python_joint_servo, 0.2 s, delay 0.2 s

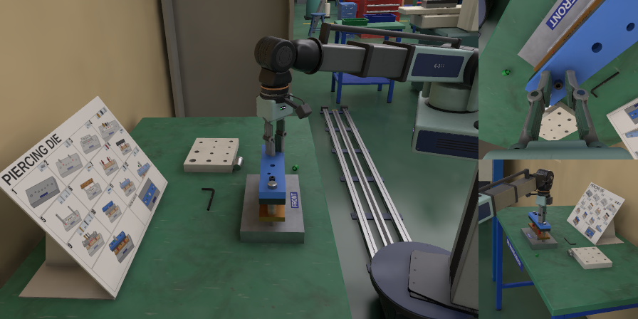R joints -54 101 123 123 0 -101 -102, 461 558 146, 0 0 -100, 42 91 0, 19. Torso joints 614. Base. Camera 175 1352 556, 39 -80 -46, -91 -42 -4
arm.servo_j([-0.936, 1.756, 0.123, 0.123, 0.001, -1.759, -1.772])
arm.gripper.move(0.019)
torso.move(0.614)
base.move(0.000, 0.000, 0.000)

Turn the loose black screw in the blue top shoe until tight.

arm.servo_j([-0.936, 1.755, 0.124, 0.124, 0.002, -1.758, -1.341])
arm.gripper.move(0.000)
